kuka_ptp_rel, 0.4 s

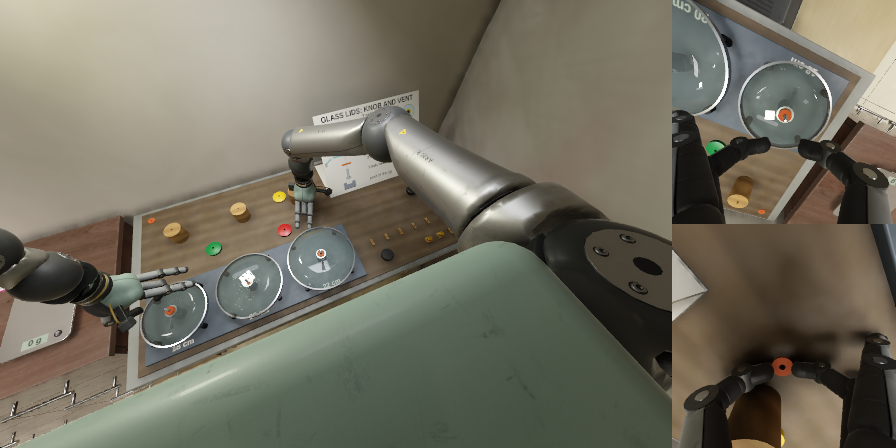R joints 78 8 -117 49 -60 10 -13, 621 -118 13, -1 2 -100, -87 50 2, 17, tips 0 -20 129, 23 93 137, 0 15 130, -23 92 138. L joints 91 72 -106 123 -77 -9 70, 393 356 156, 1 0 -100, -34 94 0, 27, tips 0 24 129, 23 -100 132, 0 -21 130, -23 -102 129. Torso joints 823. Base. Camera 115 -24 736, 47 -20 -86, -38 -92 0

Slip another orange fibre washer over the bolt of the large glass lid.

R: PTP_REL {A1 5.46, A2 5.16, A3 3.01, A4 10.02, A5 -4.40, A6 -1.63, A7 2.62}
R: GRIP(2.5)
L: PTP_REL {A1 0.00, A2 0.16, A3 0.00, A4 0.22, A5 0.01, A6 -0.09, A7 0.05}
L: GRIP(27.7)
